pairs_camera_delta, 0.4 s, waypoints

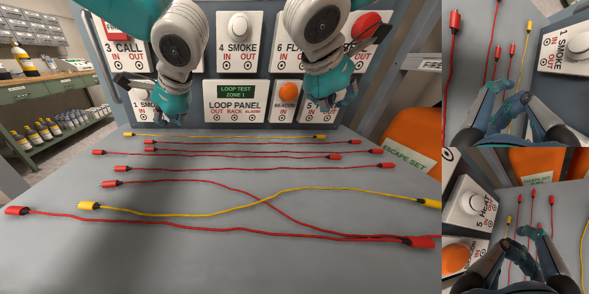R 268 -105 352, 64 39 66, -43 90 -11, 0, tips 0 24 80, 12 0 123, 0 -5 96, -17 0 124. L -139 -74 389, -39 39 83, -75 -66 -5, 0, tips 0 -24 80, 11 0 123, 0 6 96, -16 0 123. Base. Head 0 32. Camera 245, 0 -85 -53

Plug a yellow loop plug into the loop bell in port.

R: position x=+0 y=+20 z=+28 rotation rx=+11.0 ry=+11.6 rz=+17.0 thumb thumb_x=+0 thumb_y=+0 thumb_z=+4 index index_x=+0 index_y=+0 index_z=-1 middle middle_x=+0 middle_y=-6 middle_z=-9 ring ring_x=+0 ring_y=+0 ring_z=+0 | L: position x=-93 y=+2 z=+35 rotation rx=-1.2 ry=-19.0 rz=-9.7 thumb thumb_x=+0 thumb_y=+1 thumb_z=+4 index index_x=+1 index_y=+0 index_z=+1 middle middle_x=+0 middle_y=+5 middle_z=-10 ring ring_x=+0 ring_y=+0 ring_z=+0 | base forward=+0 left=+0 turn_left=+0.0
